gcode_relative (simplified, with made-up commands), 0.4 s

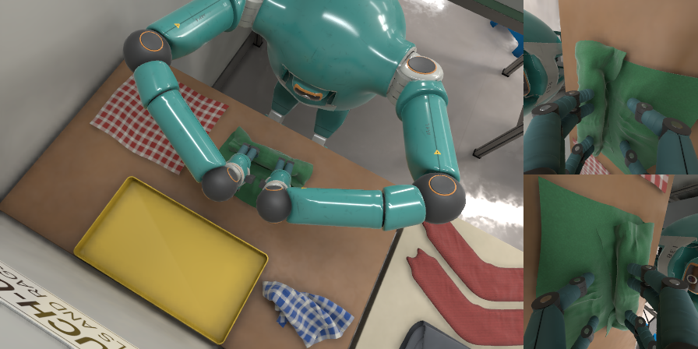R 425 -34 839, -55 -2 -84, -83 -12 55, 46, tips 0 -32 146, 12 31 147, -12 31 147. L 415 57 837, -52 -12 -85, 84 11 -53, 46, tips 0 32 145, 12 -31 146, -12 -31 147. Base. Camera 700 101 1669, -31 -10 -95, -49 87 7

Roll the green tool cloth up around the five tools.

T1 G91 G1 X0.9 Y0.7 Z-1.1 A0.7 B-3.8 C0.1 S47.5
T2 G91 G1 X1.8 Y0.6 Z-0.3 A0.4 B-3.5 C0.0 S47.9
